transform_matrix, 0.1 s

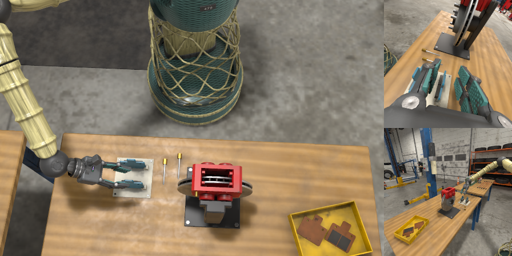R 731 -425 147, 23 79 -58, 96 -27 1, 42. Base. Camera 1100 -262 1435, -35 8 -93, 23 97 -1
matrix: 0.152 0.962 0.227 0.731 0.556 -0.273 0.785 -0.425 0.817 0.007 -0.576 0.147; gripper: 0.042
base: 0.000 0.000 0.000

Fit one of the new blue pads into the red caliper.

matrix: 0.154 0.961 0.231 0.733 0.555 -0.278 0.784 -0.419 0.818 0.008 -0.576 0.127; gripper: 0.026
